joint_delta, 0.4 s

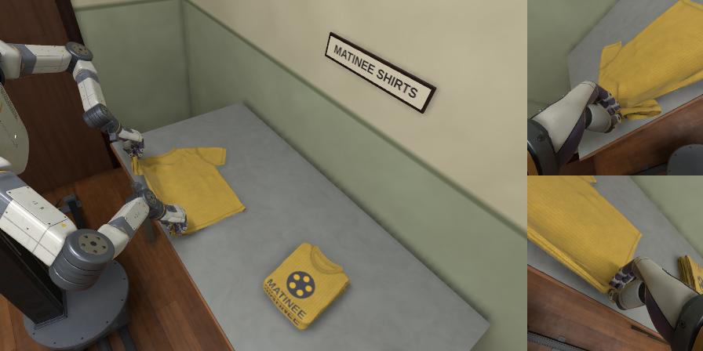R joints 57 54 -100 108 24 -49 73, 469 -213 45, -11 -1 -99, 98 16 -11, 2, tips 17 41 122, 21 57 125, 4 57 125, -12 54 121, -28 56 109. L joints 64 41 -100 125 28 -86 102, 414 119 130, -12 -2 -99, -98 -17 12, 0, tips 16 -42 123, 21 -57 125, 4 -56 125, -13 -52 122, -27 -54 109. Torso joints 825. Base. Camera 391 -936 1026, 36 60 -71, 89 -44 8

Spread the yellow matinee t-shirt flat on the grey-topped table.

R501496496494517500491499t500508497i500494498m500498499r500501500l500501500 L496499498497506505501500t501490496i499508497m500502499r500500500l500500500 B500500500
